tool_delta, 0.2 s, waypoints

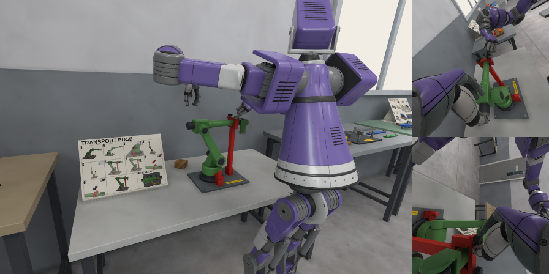R 188 227 1188, -64 70 31, -44 0 -90, 10, tips 15 28 124, 15 63 125, 6 44 68, -10 40 60. L -65 141 1041, -2 100 -3, -64 -3 -77, 38, tips 15 -20 124, 24 -73 125, 6 -73 125, -10 -40 66. Base. Camera 614, 1 29 96, 100 -4 0

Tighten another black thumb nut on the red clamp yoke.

R500501500512500511490t506542479i509460478m500500497r500500497 L500500500500500500499t500500500i500501500r500500500 B500500500
